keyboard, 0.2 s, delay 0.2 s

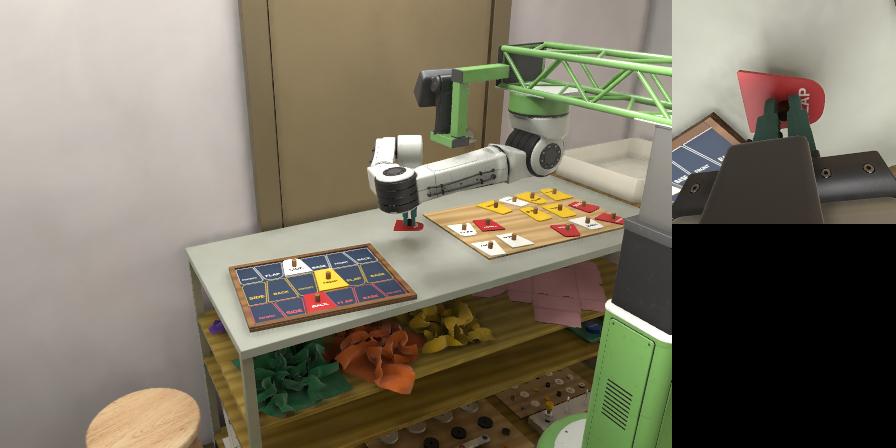R 201 684 1610, 1 100 0, 100 -1 -7, 12. Base. Camera 762, -1 39 92, 100 3 0

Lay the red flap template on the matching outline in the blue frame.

> a34 f1 s34 e7 x12
